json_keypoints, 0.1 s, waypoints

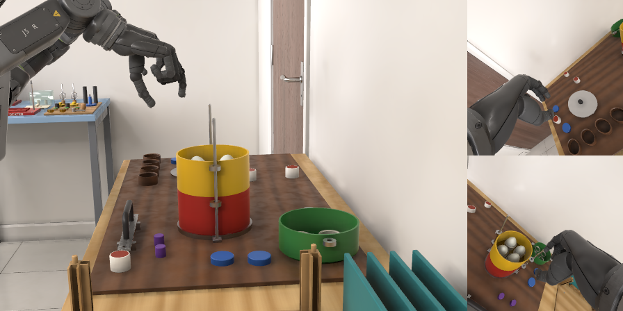R 522 -302 301, 25 4 -97, 95 17 26, 28, tips 15 17 124, 15 77 126, 7 44 74, -10 40 66, -22 39 59. L 467 264 300, 26 -5 -97, -95 16 -26, 25, tips 15 -27 125, 23 -66 125, 7 -67 125, -10 -40 66, -22 -39 59. Base. Camera 557 -1426 456, 8 97 -24, 100 -8 -2
{"right": {"points": [491.5, -307.3, 416.9, 499.0, -306.4, 294.8, 544.8, -298.2, 307.1], "thumb": [14.9, 17.1, 124.1], "index": [14.5, 76.7, 125.5], "middle": [6.6, 43.7, 73.7], "ring": [-9.7, 40.4, 65.8], "little": [-21.6, 39.3, 59.1]}, "left": {"points": [436.3, 269.8, 415.8, 445.6, 267.2, 294.1, 488.3, 260.0, 305.8], "thumb": [15.3, -26.7, 124.7], "index": [23.2, -66.5, 125.1], "middle": [6.5, -66.7, 124.7], "ring": [-9.7, -39.9, 66.0], "little": [-21.6, -39.4, 59.0]}, "base": [0.0, 0.0, 0.000]}

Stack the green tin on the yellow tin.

{"right": {"points": [491.5, -308.0, 416.9, 498.8, -306.9, 294.7, 544.9, -298.7, 307.1], "thumb": [15.1, 18.2, 124.1], "middle": [6.7, 43.8, 72.5], "little": [-21.4, 39.4, 59.1]}, "left": {"points": [436.1, 268.8, 416.0, 445.2, 266.8, 294.2, 488.5, 259.4, 306.0], "thumb": [15.0, -26.6, 124.2], "middle": [6.5, -66.8, 124.7], "ring": [-9.8, -39.9, 65.8], "little": [-21.4, -39.4, 59.1]}, "base": [-0.3, -58.9, 0.000]}
